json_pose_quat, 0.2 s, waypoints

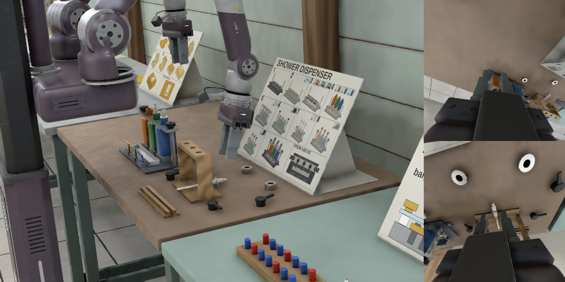R 342 -192 87, -25 1 -97, -2 -100 0, 31. L 405 293 253, 1 0 -100, 31 -95 0, 28. Base. Camera -313 -1766 615, 35 89 -28, 92 -38 -7
{"right": {"position": [0.342, -0.192, 0.087], "rotation": [0.001, -0.992, 0.012, 0.126], "gripper": 0.031}, "left": {"position": [0.405, 0.293, 0.253], "rotation": [0.000, -0.988, -0.154, -0.003], "gripper": 0.028}, "base": [0.000, 0.000, 0.000]}

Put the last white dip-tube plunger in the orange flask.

{"right": {"position": [0.329, -0.189, 0.067], "rotation": [0.003, -0.970, 0.012, 0.243]}, "left": {"position": [0.405, 0.293, 0.252]}, "base": [0.001, 0.000, 0.000]}
